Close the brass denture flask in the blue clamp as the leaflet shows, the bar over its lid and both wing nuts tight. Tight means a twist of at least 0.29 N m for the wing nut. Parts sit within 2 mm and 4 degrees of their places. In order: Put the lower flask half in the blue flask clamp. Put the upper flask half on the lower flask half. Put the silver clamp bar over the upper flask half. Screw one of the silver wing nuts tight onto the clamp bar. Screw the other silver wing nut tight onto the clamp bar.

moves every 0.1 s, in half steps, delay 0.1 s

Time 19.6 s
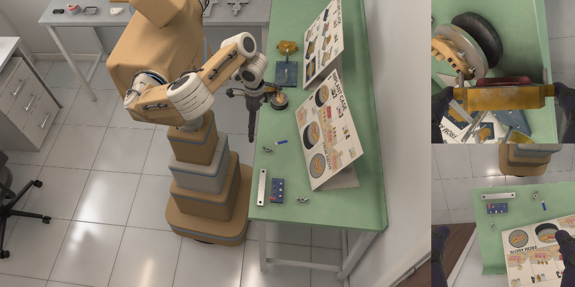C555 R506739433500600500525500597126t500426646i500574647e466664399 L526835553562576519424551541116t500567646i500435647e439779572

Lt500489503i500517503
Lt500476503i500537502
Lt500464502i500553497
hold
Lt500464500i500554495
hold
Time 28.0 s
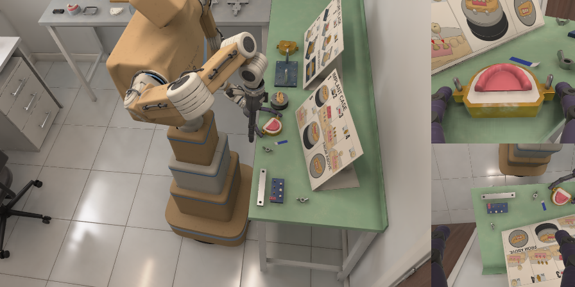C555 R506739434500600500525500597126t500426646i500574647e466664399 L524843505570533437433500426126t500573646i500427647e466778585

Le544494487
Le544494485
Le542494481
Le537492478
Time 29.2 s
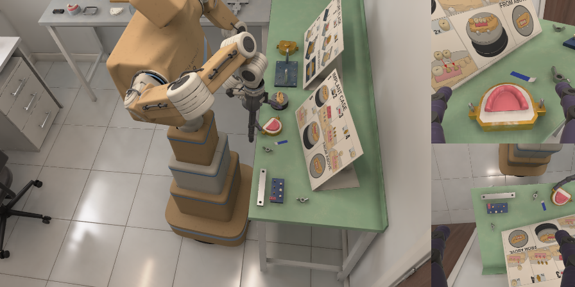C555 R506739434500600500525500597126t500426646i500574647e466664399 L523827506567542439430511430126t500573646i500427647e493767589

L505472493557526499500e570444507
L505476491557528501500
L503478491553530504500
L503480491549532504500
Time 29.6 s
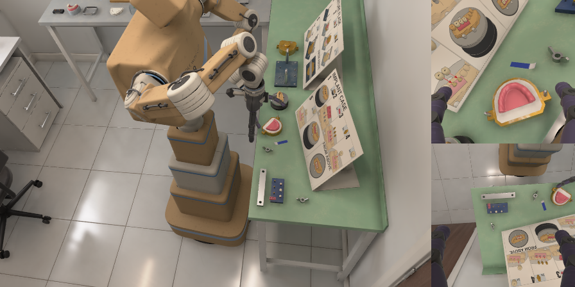C555 R506739434500600500525500597126t500426646i500574647e466664399 L524823505556565449418535454126t500573646i500427647e506756590

L503480493545530503500
L503482495539528504500
L504484497535528506500
L504486499536530508500e512498462
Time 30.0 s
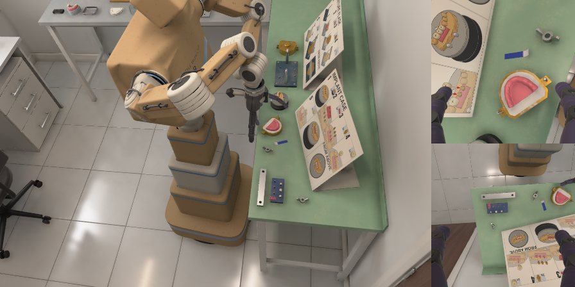C555 R506739434500600500525500597126t500426646i500574647e466664399 L525820503545579459411542483126t500573646i500427647e511750589

L506486499538532510500e522492436
L508486497540534512500e531478416
L508484497543540515500
L505482495544544519500e540440406
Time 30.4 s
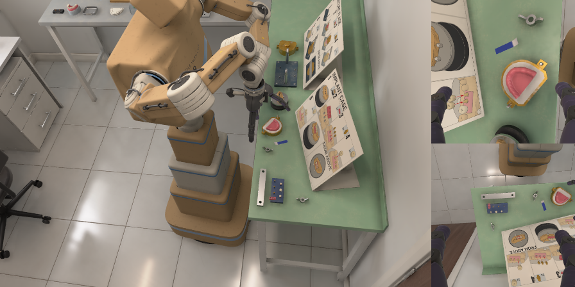C555 R506739433500600500525500597126t500426646i500574647e466664399 L526817503531591471409537518126t500573646i500427647e517746576

L505480495544546521500e541416404
L505480495540546522500e535404405
L505480495536546525500e522408409
L503482495530540522500e507426420
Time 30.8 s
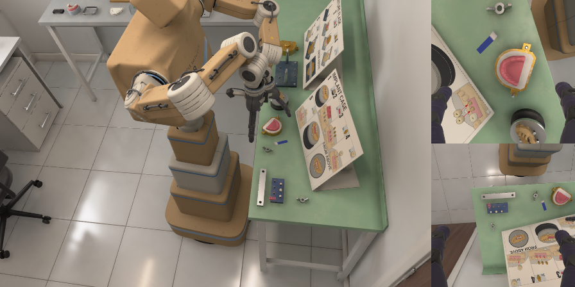C555 R506739433500600500525500597126t500426646i500574647e466664399 L527814502510599491417514555126t500573646i500427647e524729559

L503482495521534519500e498446436
L502488500512520512500e496470460
L498494500505508505500e496486478
hold
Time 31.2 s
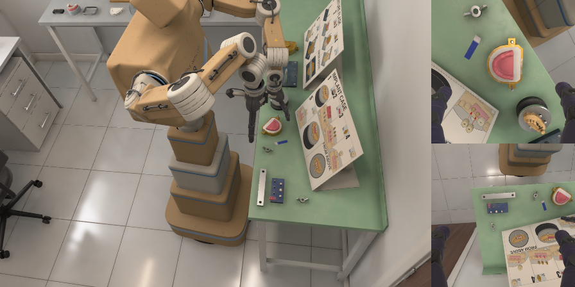C555 R506739433500600500525500597126t500426646i500574647e466664398 L528812502501600500427500568126t500573646i500427647e524721550

hold
L499498504
hold
L498500502
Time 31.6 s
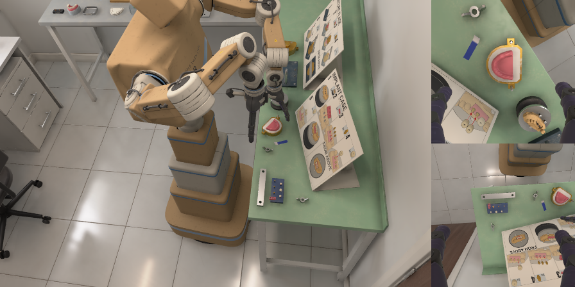C555 R506739433500600500525500597126t500426646i500574647e466664398 L528812502501600500427500568126t500573646i500427647e524721550

R496510503e504516501 L498510500e496536501
R496528503e504534501 L498526502e493568505
R498544502e504546501 L497544505e491584506
R498548502e506548501 L498550502e490578500
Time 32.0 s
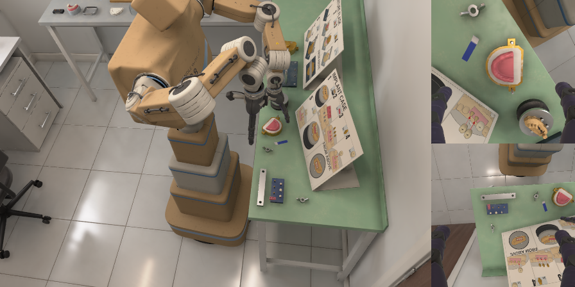C555 R506744433500600500525500597126t500426646i500574647e466670398 L528818502500600500427500568126t500573646i500427647e523732551

R498548502e506548501 L496548503e491566497
R496538503e502542502 L498538502e497548496
R496526503e499536506 L496526503500500500500e502536498
hold
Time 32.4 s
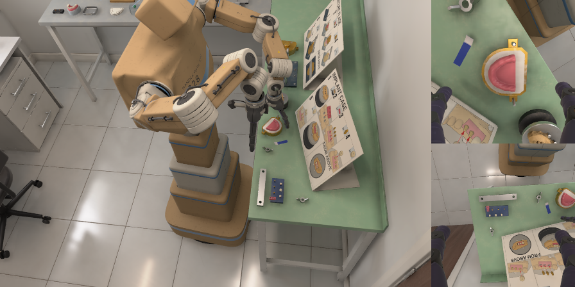C555 R506753433500600500525500597126t500426646i500574647e466679398 L528827502500600501427500568126t500573646i500427647e522743551

hold
hold
hold
hold
L498520502t500492500i500508500
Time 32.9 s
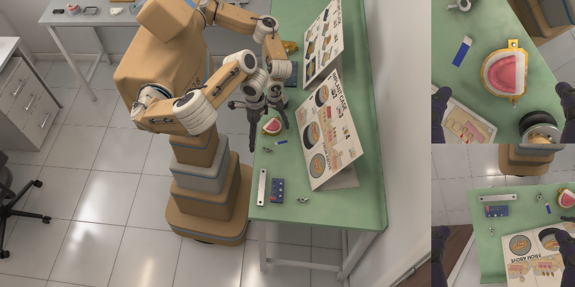C555 R506753433500600500525500597126t500426646i500574647e466679398 L528827502500600501427500568126t500573646i500427647e522744551

L496542503t500488500i500512500e495508493
L496558503t500488500i500511500e494506489
L499558504t500491500i500510500e492512487
L499548504t500494500i500509500e491520491
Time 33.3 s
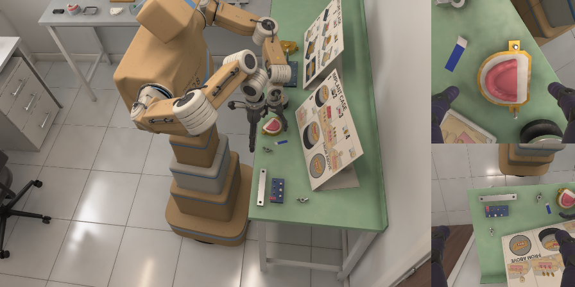C555 R506753433500600500525500597126t500426646i500574647e466679398 L528836502500600501427499568106t500561646i500439647e521746549

L496534503t500495500i500504500e491518495
L496516503t500496500i500503500
Lt500502500i500506500
L498498502t500491501i500522499
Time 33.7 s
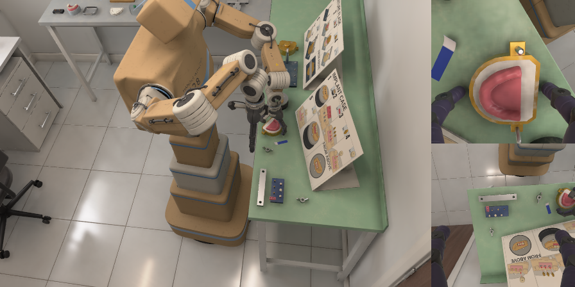C555 R506753433500600500525500597126t500426646i500574647e466679398 L528843502500600501427500568093t500555646i500445647e520748548

Lt500499500i500504500
Lt500485500i500517499
Lt500479498i500527496
Lt500465493i500545486
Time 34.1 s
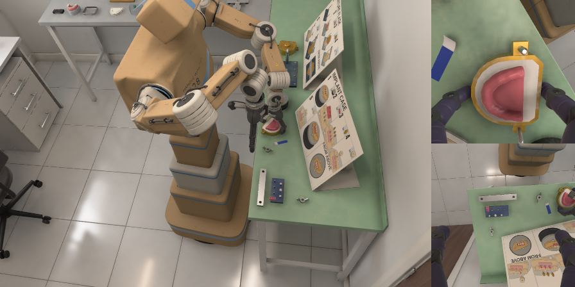C555 R506753433500600500525500597126t500426646i500574647e466679398 L528843502500600501427500568076t500549647i500457647e520748548

hold
Lt500464492i500546484
Li500547484
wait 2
L498472502
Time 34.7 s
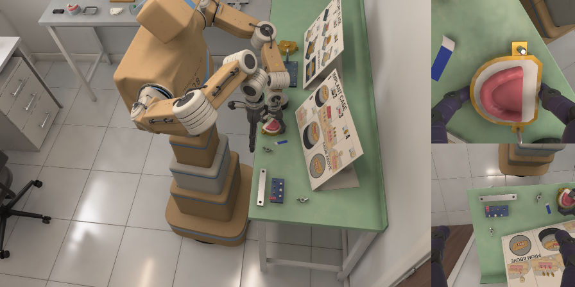C555 R506753433500600500525500597126t500426646i500574647e466679398 L528843502500600500427500568073t500547646i500457647e520748548

L498446500
L498416500e521438507
L498392502500502500500e525410506
L500382512500510500500e525390514
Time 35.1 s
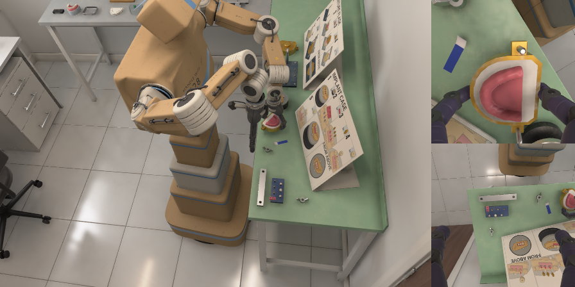C555 R506753433500600500525500597126t500426646i500574647e466679398 L528828502501600500427501569073t500547646i500457647e524737551

L504390526500520502500e519384519
Re503502504 L512408551500540502500e514390538
L516434572502558502500e509418557
L520460588502570502500e508448572
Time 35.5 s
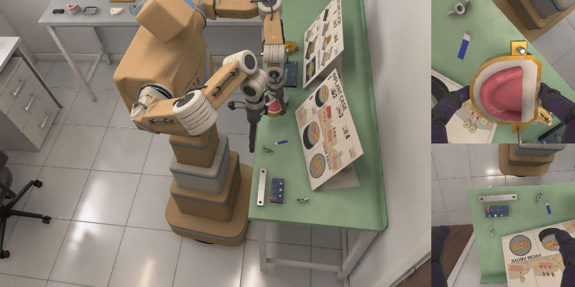C555 R506753433500600500525500597126t500426646i500574647e466679398 L530811511501600500448501585073t500547646i500457647e527716559

L520482588500572502500e504472572
L523492590500574502500e503488579
L520494588502574500500e497490571
L522494588502574500500e493486568
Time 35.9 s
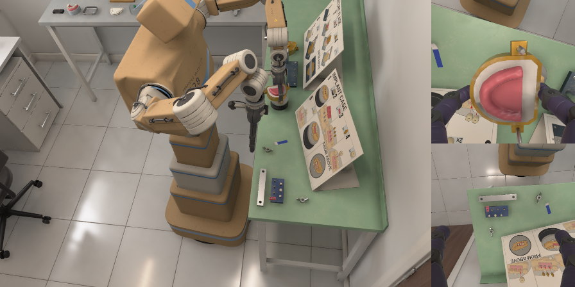C555 R506753434500600500525500597126t500426646i500574647e466679398 L535809529500600499499501600073t500547646i500457647e527712576

L520494584502572500500e490488562
L522492586502574500500e486484565
L522494588502576500500e484484561
L520494586500574500500e481500560
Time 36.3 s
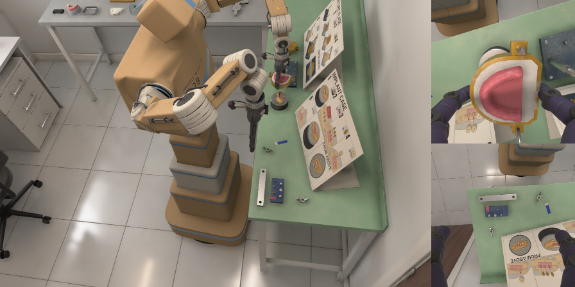C555 R506753434500600500525500597126t500426646i500574647e466679398 L540809547500600500550500587073t500547646i500457647e524710591

L520492584502572500500e480506562
R496498499 L522494584502574500500e478516562
L522494584502574498500
L520494586502574498500e474516553
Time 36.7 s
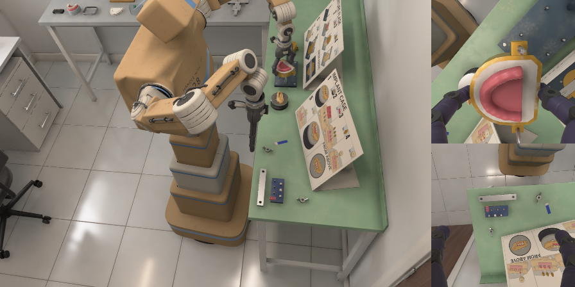C555 R506753434500600500525500597126t500426646i500574647e466679398 L545809566500600500587500549073t500547646i500457647e519712605

L519492582500572500500e475506545
L519494582502572500500e477502536
L520496574502566498500e480506529
L513504557502552498500e489516518
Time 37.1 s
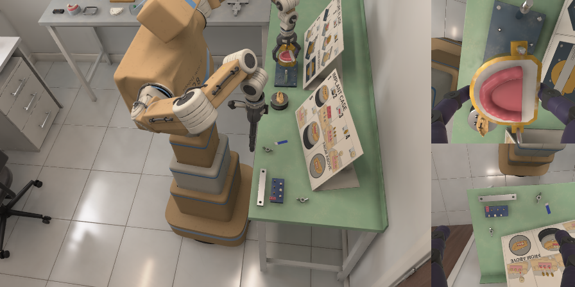C555 R506753434500600500525500597126t500426646i500574647e466679398 L549809582500600500600500501073t500547646i500457647e513713614

L508514537502534500500e496518511
L503508516500518498500e502508498
hold
hold
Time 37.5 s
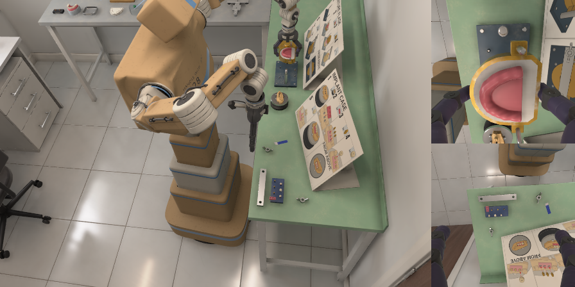C555 R506753434500600500525500597126t500426646i500574647e466679398 L551812588500600499599500485073t500547646i500457647e512715616

hold
hold
hold
L496494499
L495494497
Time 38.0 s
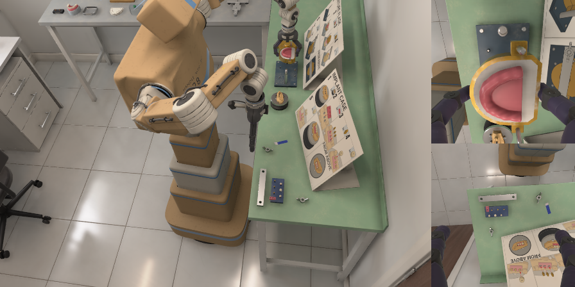C555 R506753434500600500525500597126t500426646i500574647e466679398 L551812588500600499599500485073t500547646i500457647e512715616

hold
L495492497
hold
hold
L498512498
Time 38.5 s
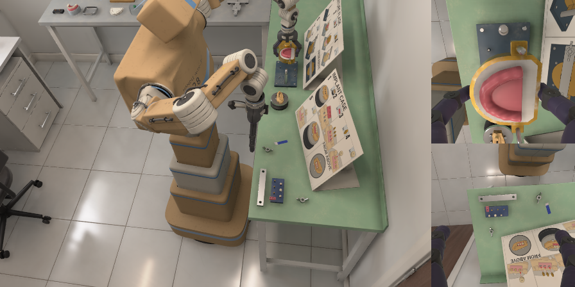C555 R506753434500600500525500597126t500426646i500574647e466679398 L550812587500600499599500485073t500547646i500457647e512715616

L498534498e510530488
L496554499502500500500e512542488
L496564499e516542483
L498566498e515540479
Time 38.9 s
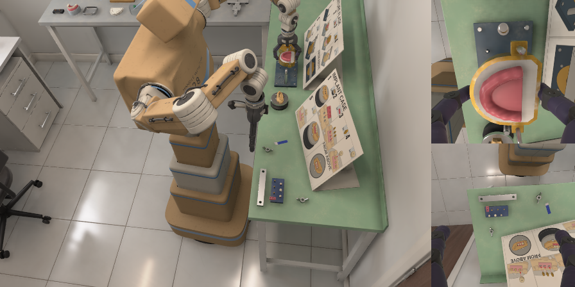C555 R506753434500600500525500597126t500426646i500574647e466679398 L550822587500600500599500485073t500547646i500457647e514723614

L498562498e513540480
L498548498e513530480
L496530499
L498510498
